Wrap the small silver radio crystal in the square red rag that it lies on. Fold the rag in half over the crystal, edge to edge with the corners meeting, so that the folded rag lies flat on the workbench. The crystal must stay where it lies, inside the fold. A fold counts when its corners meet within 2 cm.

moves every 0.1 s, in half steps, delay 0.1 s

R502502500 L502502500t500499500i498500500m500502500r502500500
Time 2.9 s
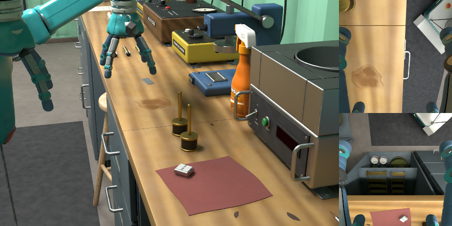C522 R438562419500600500553500585126t500427623i572500623m500572623r428500623e375521387 L474575509501600499448500415126t500573623i573500623m500427623r427500623e460535578

Lt500497500i495500501m500505501r505500501
Lt500480506i491500503m500518505r518500505
Lt500477505i490500502m500518504r518500504
Lt500480504i491500502m500518504r518500504
Lt500488501i493500501m500518502r518500502
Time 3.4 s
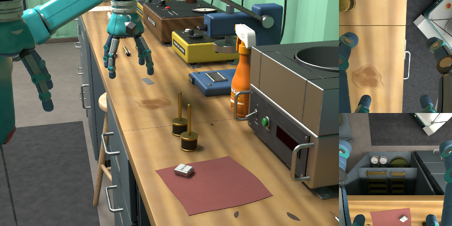C522 R438562419501600500553500585126t500427623i572500623m500572623r428500623e375521387 L474575509501600500448500415096t500553628i563500625m500443627r443500627e460535578

Lt500491499i494500500m500518500r518500500
Lt500493499i495500500m500516500r518500500
Lt500492498i495500499m500512498r518500498
Lt500490497i495500499m500509498r515500497
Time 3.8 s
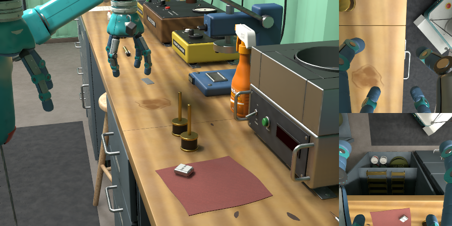C522 R438562419501600500553500585126t500427623i572500623m500572623r428500623e375521387 L474575509501600499448500415065t500541628i556500626m500463628r464500628e460535578

Lt500490496i495500499m500507498r511500497
Li494500499m500506498r508500497
Li494500498m500505497r505500497
Lt500499499i495500498m500504497
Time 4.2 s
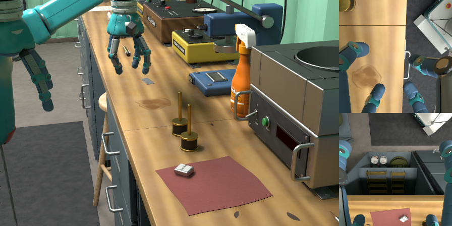C522 R438562419501600500553500585126t500427623i572500623m500572623r428500623e375521387 L474575509501600499448500415044t500530624i548500624m500473625r479500624e460535578

Li497500499
hold
L502502500
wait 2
R502500500
R502498500 L502500500
Re499508504 Le500510498
Re501516504 Le501518496
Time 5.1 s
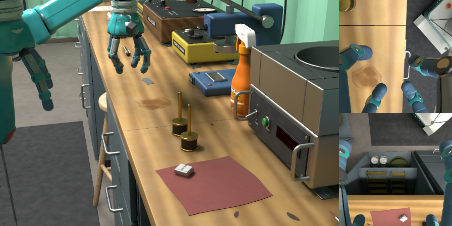C522 R438561419501600500553500585126t500427623i572500623m500572623r428500623e375521387 L475574509501600499448500415041t500530623i545500623m500475623r480500623e460535578

Re501520506 Le501524494
R500498500e500522508 Le501524494
Re502524509 Le502528492
Re504526509 Le504528493
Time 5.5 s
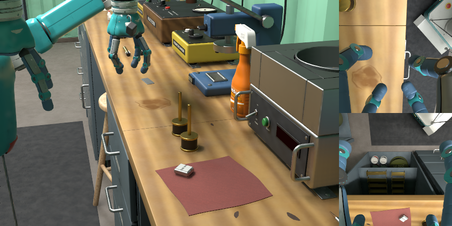C522 R438561419500600500553500585126t500427623i572500623m500572623r428500623e375525388 L475575509501600500448500415041t500530623i545500623m500475623r480500623e460540577

R501502502e504524509 Le504528491
Re504522509 Le504526491
Re504520507 Le504520493
R502502500e503516505 L502502500e501516494
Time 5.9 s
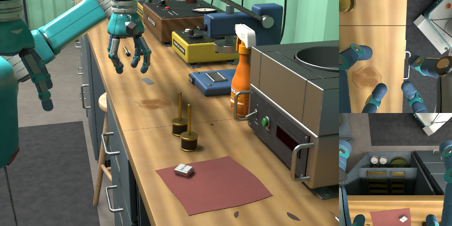C522 R438562420500600500553500585126t500427623i572500623m500572623r428500623e376530390 L475575509501600500448500415041t500530623i545500623m500475623r480500623e461546576

Re501510504 Le501510496
hold
hold
hold
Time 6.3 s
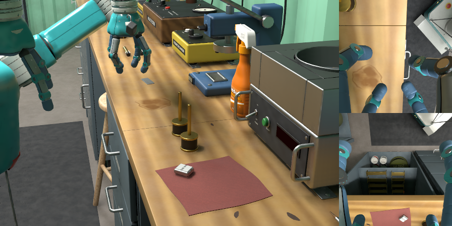C522 R438561420501600500553500585126t500427623i572500623m500572623r428500623e376533391 L475574509501600500448500415041t500530623i545500623m500475623r480500623e461548575

hold
hold
L513504478500506500500
L527504455499514498500
L540506433497520495500
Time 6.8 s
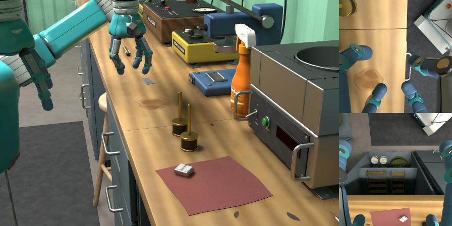C522 R438561420501600499553500585126t500427623i572500623m500572623r428500623e376533391 L476575505501600499445500416041t500530623i545500623m500475623r480500623e462548573

R502502499 L551506422497524493500
L556506419498526491500
L558508419496526491500
L559510423496524491500e511500427
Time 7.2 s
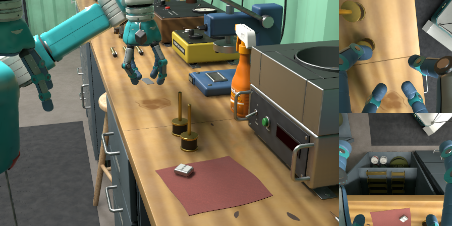C522 R438562419501600500553500585126t500427623i572500623m500572623r428500623e376533391 L487576488506600497431502428041t500530623i545500623m500475623r480500623e467548558

L562512428496522491500
L566510429496522489500
L569514432495522486500
L573520433495520485500
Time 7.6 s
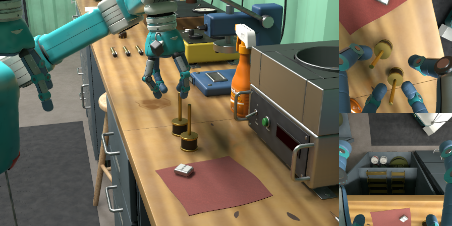C522 R438562419501600500553500585126t500427623i572500623m500572623r428500623e376533391 L501578472512599493419505441041t500530623i545500623m500475623r480500623e469549541

L576524431496518483500
L574530437495518485500
L570538448495518486500
L563550465498518491500
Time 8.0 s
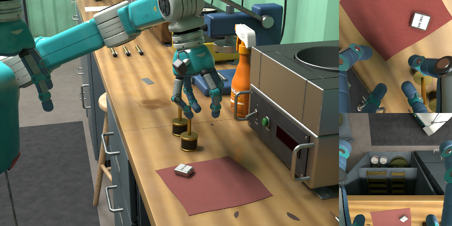C522 R438562419501600500553500585126t500427623i572500623m500572623r428500623e376533391 L518583457521597487413513453041t500530623i545500623m500475623r480500623e469554523

L556562480499516496500
L543564492499512498500
L531554501500510498500
L518532504
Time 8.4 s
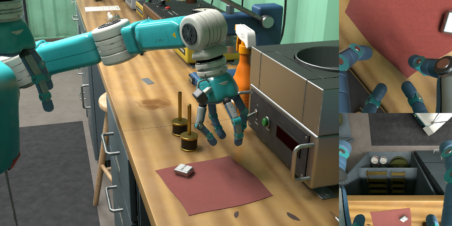C522 R438562419500600500553500585126t500427623i572500623m500572623r428500623e376533391 L529596453522596484409515463041t500530623i545500623m500475623r480500623e468562513

hold
hold
hold
L501516506500500502500
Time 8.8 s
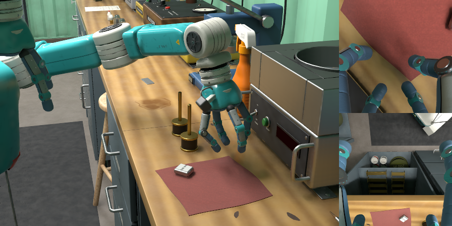C522 R438562419501600500553500585126t500427623i572500623m500572623r428500623e376533391 L530599453522596484408516464041t500530623i545500623m500475623r480500623e469564512

L502530511
L503536515501500502500
L501532513
L500524508
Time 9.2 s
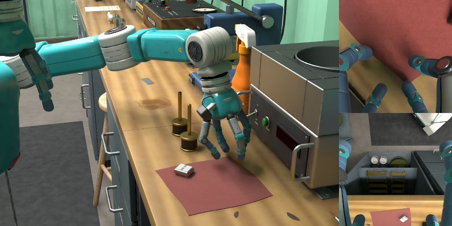C522 R438562419500600500553500585126t500427623i572500623m500572623r428500623e376533391 L530605456521597485408514464041t500530623i545500623m500475623r480500623e471566516

L501514504
L500512500
L500510500
hold
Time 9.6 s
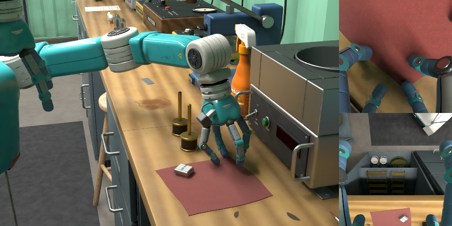C522 R438562419500600500553500585126t500427623i572500623m500572623r428500623e376533391 L530608456521597485408515464041t500530623i545500623m500475623r480500623e472568518

L501504502
hold
L502504500
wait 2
L502506500
L502508500
hold
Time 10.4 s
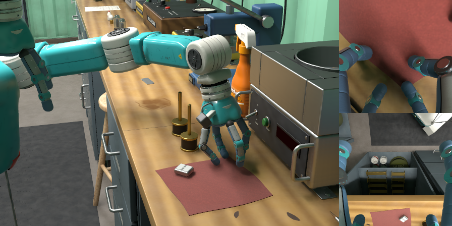C522 R438562419501600500553500585126t500427623i572500623m500572623r428500623e376533391 L530608456521597484408514464041t500529623i545500623m500475623r480500623e472568519

hold
L501508504501496502500
L500508508505490505500
L499508514506486508500
L496508518506484508500
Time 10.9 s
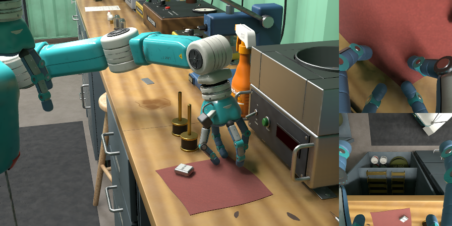C522 R438562419501600500553500585126t500427623i572500623m500572623r428500623e376533391 L530608457519597486409513461040t500529622i545500623m500475623r481500622e472568518

L495508519506482510500
L495508519507480512500
L495508519507480512500
L494508519507480512500
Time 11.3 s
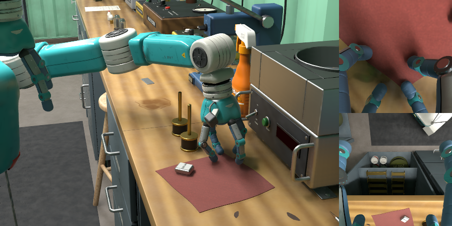C522 R438562419501600500553500585126t500427623i572500623m500572623r428500623e376533391 L529609461513599493414508450040t500528622i545500623m500475623r481500622e471568515

L494508519506482512500
L494508517506482512500
L494508515504484509500
L495506513503486507500
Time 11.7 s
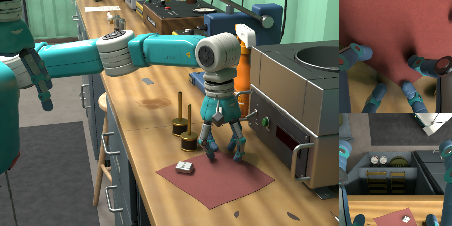C522 R438562419501600500553500585126t500427623i572500623m500572623r428500623e376533391 L527609465505600498422503438040t500529623i545500623m500475623r481500622e470569512

L497506512503490507500
L498506508503492507500
L497506503
hold
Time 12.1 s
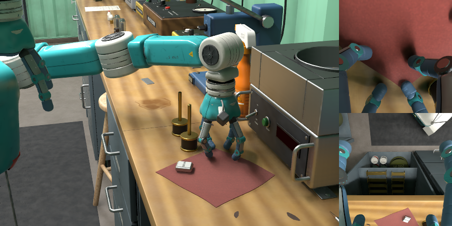C522 R438562419501600500553500585126t500427623i572500623m500572623r428500623e376533391 L526609467500600499427500432041t500529623i545500623m500475623r481500622e469569511

hold
hold
L501508502
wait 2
Li488500501
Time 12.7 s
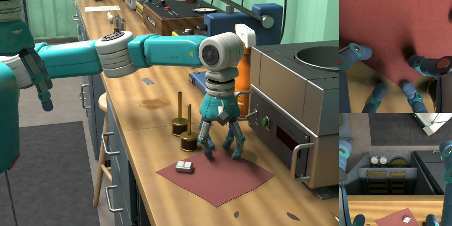C522 R438562419501600500553500585126t500427623i572500623m500572623r428500623e376533391 L526609467500600499427500431041t500530623i546500623m500475623r481500622e470569512

Li490500501
Li489500501
Li489500500
Li489500500
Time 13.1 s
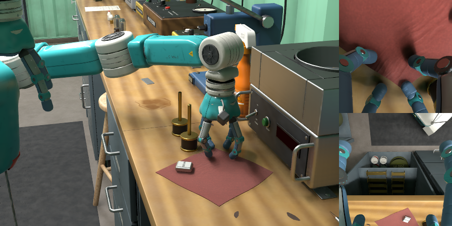C522 R438562419501600500553500585126t500427623i572500623m500572623r428500623e376533391 L526609467500600499427500431041t500530623i537500624m500475623r480500623e470569512

Li489500500
Li490500500
Li492500500
hold
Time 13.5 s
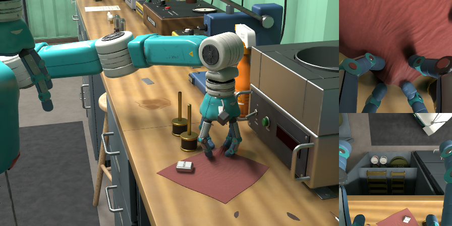C522 R438562419501600500553500585126t500427623i572500623m500572623r428500623e376533391 L526609467500600499427500431041t500530623i525500623m500475623r480500623e470569512

hold
hold
hold
hold
Lm500507501
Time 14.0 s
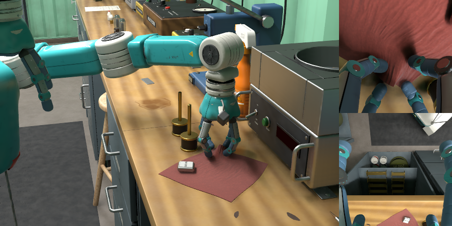C522 R438562419501600500553500585126t500427623i572500623m500572623r428500623e376533391 L526609467500600499427500431041t500530623i522500623m500475623r480500623e470569511

hold
Lm500507501
Lm500507500
Lm500507500
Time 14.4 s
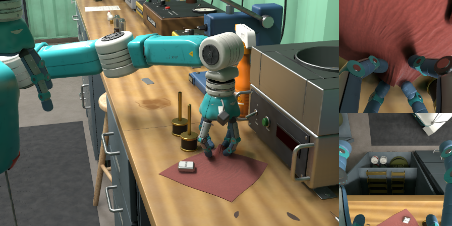C522 R438562419501600500553500585126t500427623i572500623m500572623r428500623e376533391 L526609467500600500427500431035t500530623i522500623m500481624r480500623e470569511

Lm500507500
Lm500507500
Lm500507499
Lm500507499
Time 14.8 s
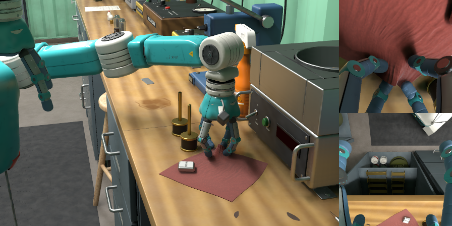C522 R438562419501600500553500585126t500427623i572500623m500572623r428500623e376533391 L526609467500600500427500431027t500530623i521500623m500489624r480500623e470569511

Lm500507499
Lm500504499
Lm500501499
hold
Li510500500m500500499
Li513500501
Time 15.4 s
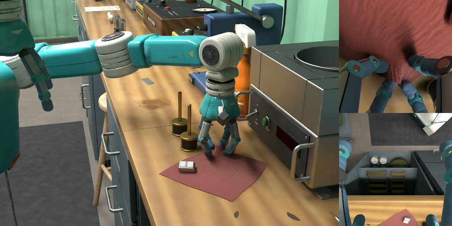C522 R438562419501600500553500585126t500427623i572500623m500572623r428500623e376533391 L526609467500600500427500431022t500530623i521500623m500494623r480500623e470569511

L500508500502500500500i513500502
Li515500502
L502508500i515500501
R502502500 Li515500501
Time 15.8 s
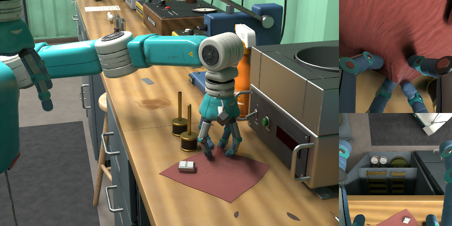C522 R438562419501600500553500585126t500427623i572500623m500572623r428500623e376533391 L525609467500600500427500431022t500529623i530500623m500494623r480500623e470569511

Li515500500
Li514500500
hold
hold
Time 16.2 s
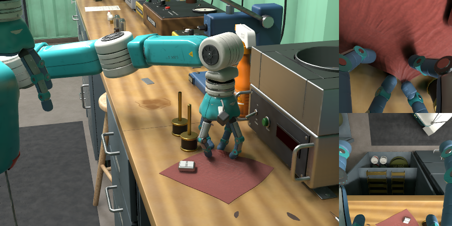C522 R438562419501600500553500585126t500427623i572500623m500572623r428500623e376533391 L526609467500600500427500431023t500530623i541500623m500493623r480500623e470569511

hold
hold
L498502500
L497496497
L499496498
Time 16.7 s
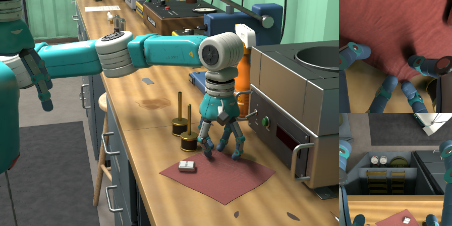C522 R438562419500600500553500585126t500427623i572500623m500572623r428500623e376533391 L525609467500600500427500431022t500530623i548500623m500494622r480500623e470569511

hold
hold
L500500500
Lt500491500i509500500m500507495
Lt500490503
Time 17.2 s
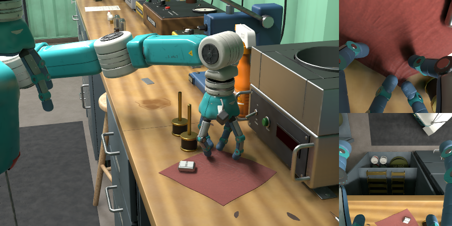C522 R438562419500600500553500585126t500427623i572500623m500572623r428500623e376533391 L525608467500600500427500431022t500530623i550500623m500494622r480500623e469569510

Lt500489503i517500497m500506495
Lt500486500i517500496
Lt500483496i517500495
Li517500493
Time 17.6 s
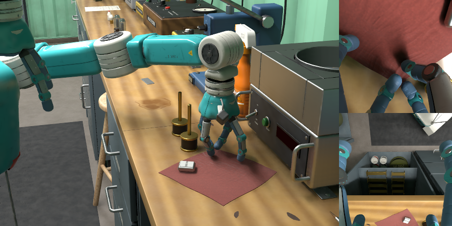C522 R438562419500600500553500585126t500427623i572500623m500572623r428500623e376533391 L525608467500600500427500431002t500517626i565500621m500501617r480500623e469569510

Li514500494
Li510500496
Li507500497
Li506500498
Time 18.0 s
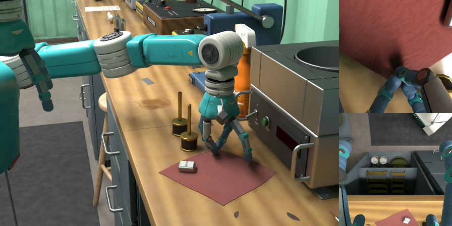C522 R438562419500600500553500585126t500427623i572500623m500572623r428500623e376533391 L525608467500600500427500431000t500508624i583500615m500500617r480500623e469569510

Li506500497
Li506500497
Li506500497
L500500500500498500500i505500497
L501498502500486500500i506500496
L505494503500476500500
